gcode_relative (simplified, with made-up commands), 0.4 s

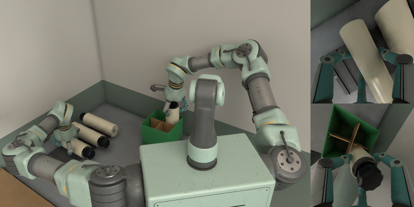R 613 -44 933, 28 4 -96, 69 -70 17, 55, tips 0 -35 146, 31 18 146, -31 18 146. L 619 431 796, 31 11 -94, 72 -68 15, 62, tips 0 49 147, 29 -19 145, -28 -19 146. Base. Camera -463 166 1676, 83 -10 -54, -14 -99 -3

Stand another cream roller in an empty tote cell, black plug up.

T1 G91 G1 X-0.1 Y0.4 Z-1.2 A0.0 B0.0 C0.0 S55.3
T1 M100 (thumb) 0.0 -17.6 5.9
T1 M100 (index) 21.3 13.7 8.0
T1 M100 (middle) -22.9 13.3 8.5
T2 G91 G1 X-0.4 Y0.1 Z33.9 A0.0 B0.0 C0.0 S47.2
T2 M100 (index) 2.1 0.6 -0.1
T2 M100 (middle) -1.3 -0.2 0.0
